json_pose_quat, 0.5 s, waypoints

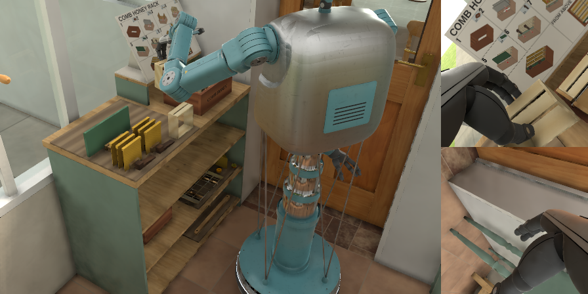R 60 -292 609, -85 -6 -52, 23 -93 -27, 96, tips 15 -12 123, 21 106 124, 4 106 125. L 538 355 1047, 3 5 -100, -91 -40 -5, 41, tips 15 -18 124, 24 -75 126, 7 -75 125. Base. Camera -1067 863 1822, 74 -35 -58, -41 -91 3
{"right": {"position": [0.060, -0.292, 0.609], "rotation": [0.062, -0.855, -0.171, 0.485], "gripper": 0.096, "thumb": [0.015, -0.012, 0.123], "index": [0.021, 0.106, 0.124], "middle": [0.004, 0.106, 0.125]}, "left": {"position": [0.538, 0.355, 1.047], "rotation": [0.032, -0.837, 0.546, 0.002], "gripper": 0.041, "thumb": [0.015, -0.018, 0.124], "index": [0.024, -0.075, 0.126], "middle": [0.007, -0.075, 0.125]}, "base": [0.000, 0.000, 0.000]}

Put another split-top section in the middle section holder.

{"left": {"position": [0.594, 0.223, 1.041], "rotation": [0.085, -0.883, 0.462, 0.004], "gripper": 0.027, "thumb": [0.016, -0.029, 0.123], "index": [0.024, -0.068, 0.125], "middle": [0.007, -0.069, 0.124]}}
